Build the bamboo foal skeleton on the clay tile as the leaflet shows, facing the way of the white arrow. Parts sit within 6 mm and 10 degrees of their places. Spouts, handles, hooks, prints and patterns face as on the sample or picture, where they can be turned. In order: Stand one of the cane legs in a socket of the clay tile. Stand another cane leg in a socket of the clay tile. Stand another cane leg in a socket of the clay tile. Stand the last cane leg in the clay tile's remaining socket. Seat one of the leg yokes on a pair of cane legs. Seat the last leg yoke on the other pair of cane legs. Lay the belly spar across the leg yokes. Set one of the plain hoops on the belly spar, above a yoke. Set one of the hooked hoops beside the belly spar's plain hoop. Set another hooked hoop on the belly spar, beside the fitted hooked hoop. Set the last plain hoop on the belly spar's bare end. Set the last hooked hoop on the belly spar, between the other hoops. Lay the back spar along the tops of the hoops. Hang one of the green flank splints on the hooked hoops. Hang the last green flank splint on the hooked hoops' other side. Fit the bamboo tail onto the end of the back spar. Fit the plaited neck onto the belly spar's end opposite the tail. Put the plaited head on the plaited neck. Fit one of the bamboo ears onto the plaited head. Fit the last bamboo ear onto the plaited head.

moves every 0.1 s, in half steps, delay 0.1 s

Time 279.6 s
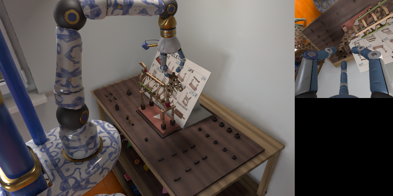C535 R516614464505600502549496587041t500471646i525515646m475514646e439546431

R451496529499500502500t500503499i495497498m505497498
R435536538t500500501i500500501m501499500
R428560542497500503500t500501500i499499500m502499500
R424572543t500509497i491495496m510494496
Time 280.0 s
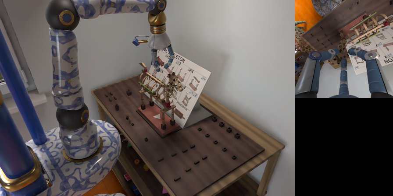C535 R505616471504600501549497587028t500477646i519511646m482511646e435545426

R423574545499498502500t500501500i499499500m501500500
R423574545t500502499i497498499m503498499
R424572543499500502500t500506498i492496497m507496497
R423572545499500504500t500499501i501501501m499500501
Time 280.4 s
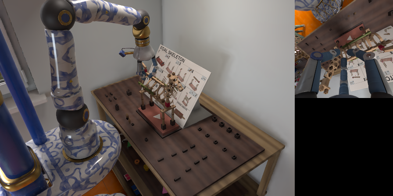C535 R489631480503600500549498587019t500482645i515509645m486508645e432544424

R423574545t500503500i496498499m504498499
R425574544t500495502i506503503m493504503
R425576544501500503500
R432580542
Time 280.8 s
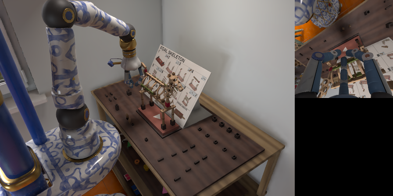C535 R472647489502600499549500587016t500483645i514508645m487508645e431545429

R442586536e488516563
R459590525
R474592515
R489594507
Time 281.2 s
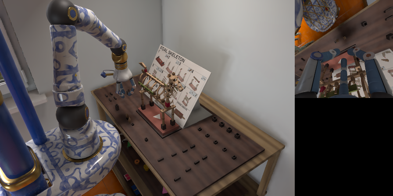C535 R462663495501600499549500587023t500480646i517509646m483510646e429548442

R497590503
R502576501502498501500
R503562499
R503540499
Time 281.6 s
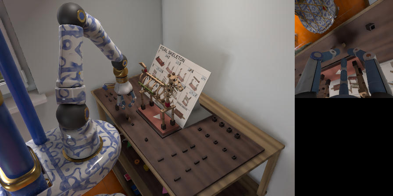C535 R460684496501600499548500588023t500480646i517510646m483510646e431554456

R500520500
hold
hold
hold
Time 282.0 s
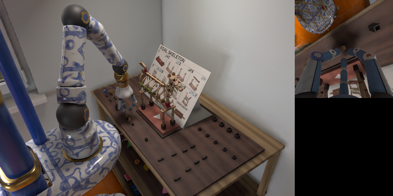C535 R460688496501600500548500588023t500480646i517510646m483510646e433557460

R500500500
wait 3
R501510498
R499524497
R499538497
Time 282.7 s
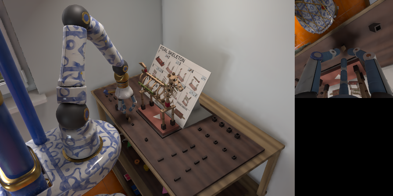C535 R461690496501600500548500588023t500480646i517510646m483510646e433557460

R499544497t500502500i498499500m502499500
R500536500t500504500i497498500m504498500
R500522500i496498500
R500508500t500504500i496498500m504498500
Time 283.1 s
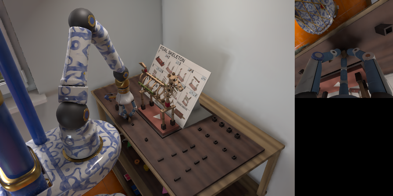C535 R460698496501600500548500588018t500483646i515508646m485509646e436561466

Rt500504500i496498500m504498500
Rt500504500i496498500m504498500
Rt500499500i496498500m499500500
Rt500501500i499499500m502498499
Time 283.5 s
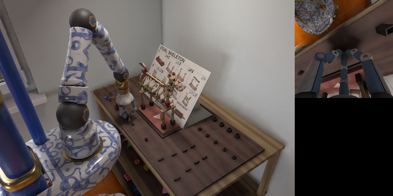C535 R460698496501600500548500588012t500486647i511507647m488508647e437562467

Rt500505498i495497497m506496497
Rm508495496
R500496500
R500488500m506496497
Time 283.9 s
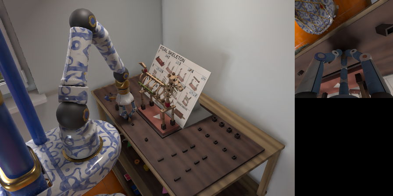C535 R460698496501600500548500588010t500486647i510506646m488507647e437562467

R500468500
R500448500
R499428497
R501414498
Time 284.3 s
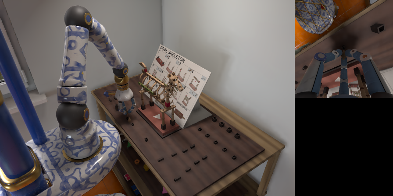C535 R460690496501600500548500588010t500486647i510506646m488507647e434558462

R501406498t500506497i495497497m507495496
R500406500497500501500t500507496i494496496m508494495
R500404500
R504402499
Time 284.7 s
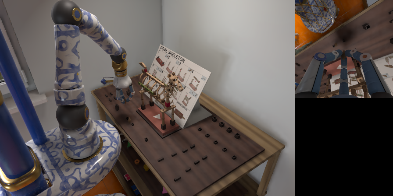C535 R460670496500600500548500588009t500487646i510505646m489507646e430550448

R513404492i494497497
R525406487
R545408476500500500500
R560414469
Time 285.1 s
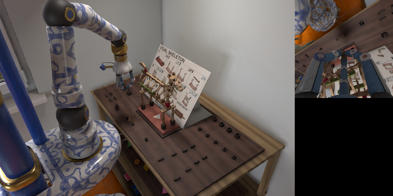C535 R464650494500600500548500588009t500487646i510505645m489507646e429546434

R570422463500500500500
R575424461500502500500
R576424459
R575426461500500500500
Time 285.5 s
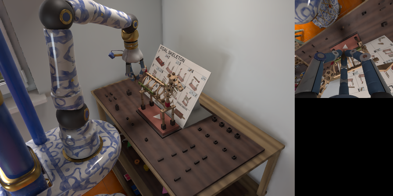C535 R479633486500600501549499587009t500487646i510505646m489507646e430544425

R575426461503500499500
R575428461m507493496
R578430458
R583436457500502500500
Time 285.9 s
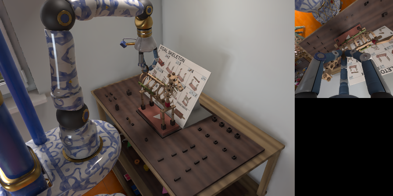C535 R494618478500600502549498587009t500487646i510505645m489507646e432544423

R587450456
R587464456501502498500e530512545
R580482460e530514543
R565498468501500498500e531512535
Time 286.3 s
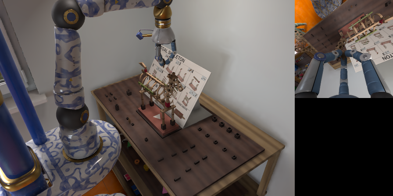C535 R513608469500600503550497587009t500487646i510506645m488507646e437546430

R543510478e521508519
R522514490t500505498i498498499m505494497e510504509
R506510495501500498500e501502503
hold
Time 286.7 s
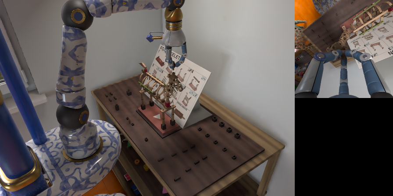C535 R520610465500600503550497587010t500486646i510506646m488507646e442548436

R500500500
hold
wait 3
R499502502498500499500
R499504502496500499500
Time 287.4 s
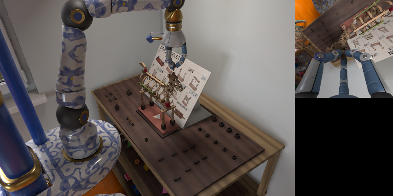C535 R520610464501600503550497587010t500486646i510505646m488507646e442548436

R501506504494502498500
R501508503494502498500
R499510502
R499510502
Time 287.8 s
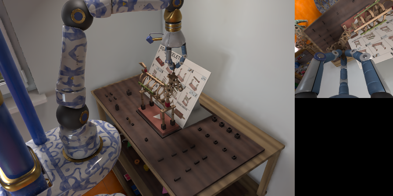C535 R520612465502600500550499586010t500486646i510505646m488507646e442548437

R500510500
R500510500
R500508500
R500506500
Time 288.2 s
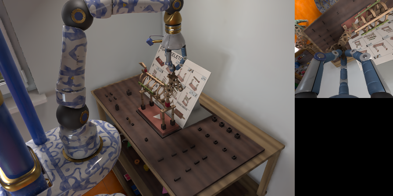C535 R520614465502600500550499586010t500486646i510505646m488507646e442548437

hold
hold
hold
Rt499508497i495497498m508493495
R500502500t499508496i495497497m509493494
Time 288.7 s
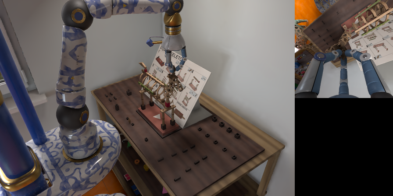C535 R520615465502600500550499586010t500486646i510505646m488507646e442548437

Rt499508496
R500504500t499508496
R500504500
R500506500
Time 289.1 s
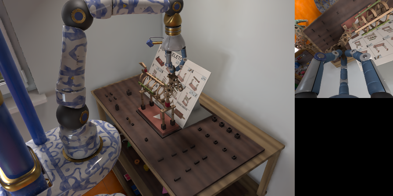C535 R520615465502600500550499586009t500487646i510505646m489507646e442548437

hold
R500504500
Rt499509496i494496497m510491494
R500504500t499510495i492495496m511490493
Rt499511494i491495495m512490492
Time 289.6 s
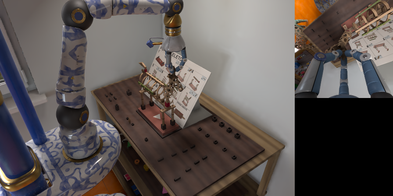C535 R520616465502600500550499586009t500487646i510505645m489507646e442548437

Rt499511494
Rt499511495
R499502502t500505498i496497498m506494497
R499500502t500499500i500499500m500499500
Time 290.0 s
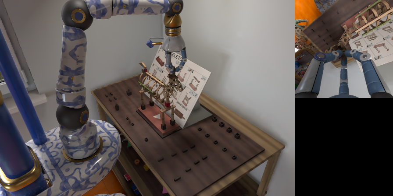C535 R520616465502600500550499586008t500487646i509505645m489507646e442548437

R500498500i501500500m499500500
Rt500499500i502501500m499501500
hold
hold
Rm500500499
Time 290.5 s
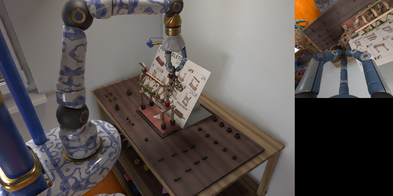C535 R520616465502600500550499586013t500485646i511506645m487508646e442548437

Rt500500499
hold
Rt500498499i502501500m498501500
Rt500498500
Ri501501500
Rt500499501i502502501
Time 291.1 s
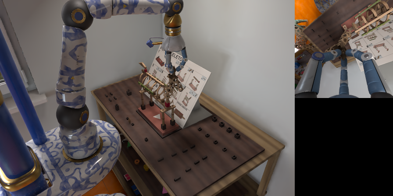C535 R520616465502600500550499586016t500483645i513507645m486509646e442548437

Rt500499501i503502501m499500501
Rt500499501i503502501m499500501
hold
R500496500t500499500m499500500
R500492500
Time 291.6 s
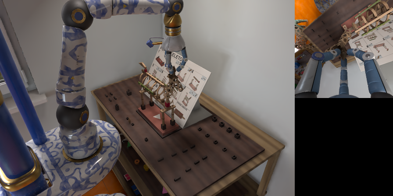C535 R520616465502600500550499586020t500482647i516509646m484509647e442548437

R498478499
R494458500500502500500
R486444504500508500500
R474442509500516500500
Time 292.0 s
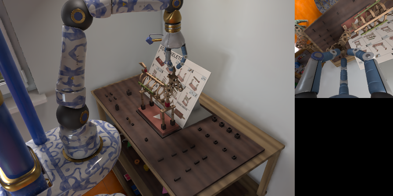C535 R520611465502600500551499586021t500481646i516509646m484509647e442548436

R460470515500524500500t500499500i501501500m499501500
R445510521499532502500
R433546525499536502500i501501500
R428568530499534502500
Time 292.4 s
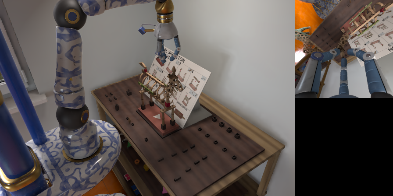C535 R512605468502600499564499577023t500480646i516510646m483510647e437546432

R424576528499532502500
R423578530499532502500
R423578530501534503500
R421578530502534501500
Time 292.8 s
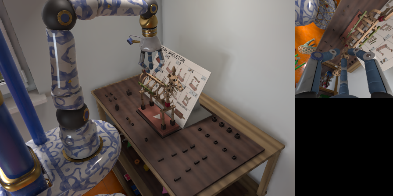C535 R496620475502600499581500559024t500480646i517510646m483510647e432544424

R421578532500534500500
R423576530499532502500
R428580530501534503500
R431586526502534501500
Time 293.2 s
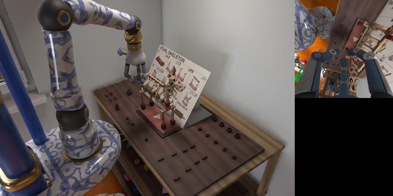C535 R479637481501600498593500538024t500480646i517510646m483510647e430544423

R440588523502532501500
R454590519501528503500
R471592512501520503500e494514567
R485592508502512501500
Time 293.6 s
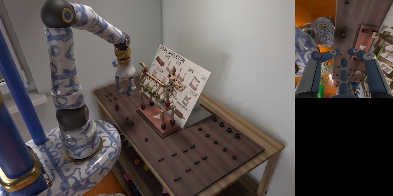C535 R466656486500600499599500515024t500480646i517510646m483510647e429545431

R492592504
R499590502
R502584501
R500572500
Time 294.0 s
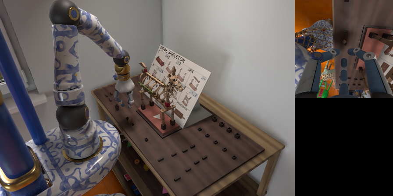C535 R464675487500600499600500510024t500480646i517510646m483510647e430550447

R500550500
R501526498
R500512500
hold
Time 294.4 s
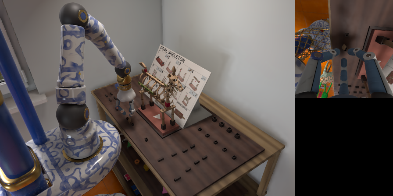C535 R464687486500600499600500510024t500480646i517510646m483510647e433555456

hold
hold
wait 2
R500506500
R501516498501502498500
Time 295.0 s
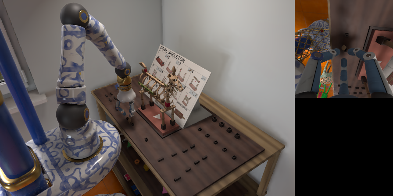C535 R464687486500600499600500510024t500480646i517510646m483510647e433555457

R501528498
R498536499501502498500
R500538500
R500532500t500502500i498499500m502498500
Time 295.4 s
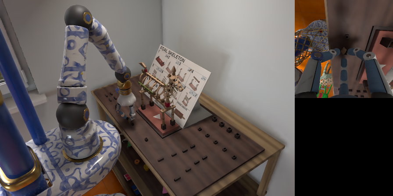C535 R464693486501600499600499509024t500480646i517510646m483510647e435557461

R501520498t500504500i496497500m504497500
R500512500t500504500
Rt500504500i496497500m505498500
Rt500504500i496498500m505498500
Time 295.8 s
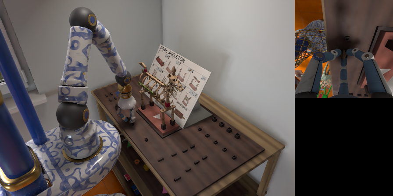C535 R464698486501600499600499508016t500484646i514508647m486508647e438560464

Rt500504500i496498500m505498500
Rt500504500i500500499m500500499
Rt500501499i496498498m504498498
Rt500504497i492496495m508495495
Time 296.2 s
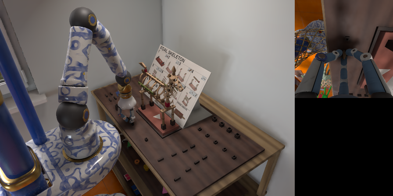C535 R464698486501600499600499508012t500487647i513507647m487507647e438560464

Rt500506496i489494494m511493494
R501494498t500506497i490495495m510495495
R501488498
R498468499m510496495
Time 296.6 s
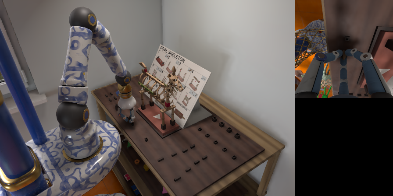C535 R464697486501600499600499508009t500488646i512506646m488506646e438560464

R498448499
R500428500
R500414500
R500404500
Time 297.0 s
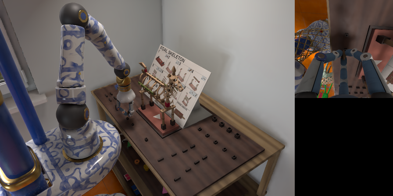C535 R464688486501600500600499508009t500488646i512506646m489506646e433555456

R501402498
R501404498
R504404499
R514404494497498501500
